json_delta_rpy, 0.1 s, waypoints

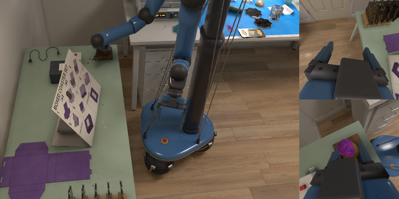R 494 -146 55, -13 -67 -73, -98 19 0, 54. L 188 623 240, 18 65 -74, 96 -26 0, 94. Base. Camera 391 1484 1288, -9 -69 -72, -100 6 6

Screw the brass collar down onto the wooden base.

{"right": {"position": {"x": 0.1, "y": 0.0, "z": -1.2}, "rotation": {"roll": 0.1, "pitch": 0.0, "yaw": -3.2}, "grip": 0.72}, "left": {"position": {"x": 0.3, "y": -0.3, "z": 0.0}}, "base": {"forward": 0.3, "left": 0.1, "turn_left": 0.0}}
